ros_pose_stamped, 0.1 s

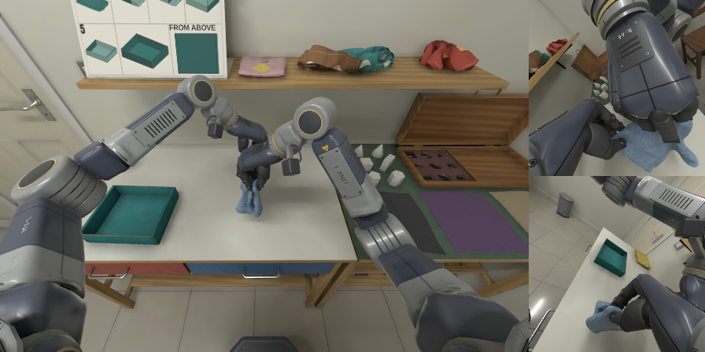R 467 27 1044, 1 3 -100, 21 98 3, 3, tips 12 37 125, 19 53 126, 4 56 125, -13 48 123, -28 49 110. L 572 27 1043, 0 -3 -100, -21 98 -3, 3, tips 14 -32 125, 25 -50 126, 2 -50 127, -13 -47 122, -28 -49 110. Base. Head 0 46. Camera 115 0 1446, 69 0 -72, 0 -100 0
right_pose: {position: {x: 0.4669, y: 0.0270, z: 1.0438}, orientation: {x: 0.106, y: 0.994, z: 0.016, w: 0.004}}
right_gripper: {position: 0.0027}
right_thumb: {thumb_x: 0.0123, thumb_y: 0.0365, thumb_z: 0.1252}
right_index: {index_x: 0.0194, index_y: 0.0528, index_z: 0.1262}
right_middle: {middle_x: 0.0042, middle_y: 0.0557, middle_z: 0.1250}
right_ring: {ring_x: -0.0132, ring_y: 0.0483, ring_z: 0.1226}
right_little: {little_x: -0.0275, little_y: 0.0494, little_z: 0.1097}
left_pose: {position: {x: 0.5723, y: 0.0269, z: 1.0428}, orientation: {x: -0.106, y: 0.994, z: -0.018, w: 0.000}}
left_gripper: {position: 0.0032}
left_thumb: {thumb_x: 0.0143, thumb_y: -0.0318, thumb_z: 0.1252}
left_index: {index_x: 0.0247, index_y: -0.0496, index_z: 0.1255}
left_middle: {middle_x: 0.0021, middle_y: -0.0503, middle_z: 0.1268}
left_ring: {ring_x: -0.0127, ring_y: -0.0466, ring_z: 0.1216}
left_little: {little_x: -0.0277, little_y: -0.0486, little_z: 0.1097}
base: {forward: 0.0000, left: 0.0000, turn_left: 0.000}
head: {pan: -0.001, tilt: 0.799}

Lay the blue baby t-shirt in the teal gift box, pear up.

right_pose: {position: {x: 0.4668, y: 0.0269, z: 1.0433}, orientation: {x: 0.107, y: 0.994, z: 0.016, w: 0.003}}
right_gripper: {position: 0.0000}
right_thumb: {thumb_x: 0.0173, thumb_y: 0.0629, thumb_z: 0.1148}
right_index: {index_x: 0.0201, index_y: 0.0368, index_z: 0.1200}
right_middle: {middle_x: 0.0046, middle_y: 0.0491, middle_z: 0.1220}
right_ring: {ring_x: -0.0129, ring_y: 0.0470, ring_z: 0.1221}
right_little: {little_x: -0.0275, little_y: 0.0493, little_z: 0.1097}
left_pose: {position: {x: 0.5725, y: 0.0271, z: 1.0423}, orientation: {x: -0.106, y: 0.994, z: -0.017, w: 0.000}}
left_gripper: {position: 0.0000}
left_thumb: {thumb_x: 0.0173, thumb_y: -0.0584, thumb_z: 0.1161}
left_index: {index_x: 0.0197, index_y: -0.0361, index_z: 0.1193}
left_middle: {middle_x: 0.0043, middle_y: -0.0409, middle_z: 0.1219}
left_ring: {ring_x: -0.0127, ring_y: -0.0465, ring_z: 0.1216}
left_little: {little_x: -0.0278, little_y: -0.0486, little_z: 0.1097}
base: {forward: 0.0000, left: 0.0002, turn_left: 0.000}
head: {pan: -0.001, tilt: 0.797}
